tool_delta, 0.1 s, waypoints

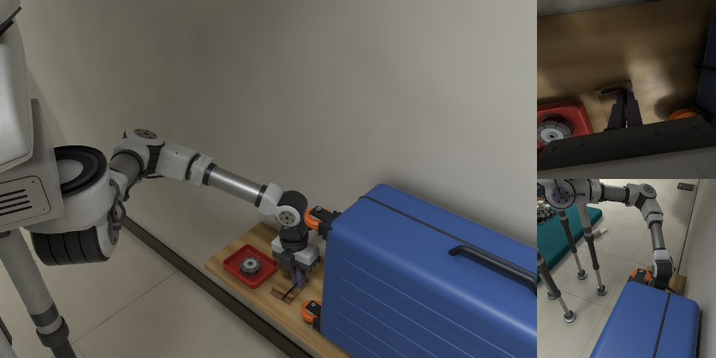R 59 857 786, 9 99 -6, 79 -10 -61, 5. Base. Camera 878, -1 57 82, 100 2 0

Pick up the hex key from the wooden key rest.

R501500492500500500501 B500500500
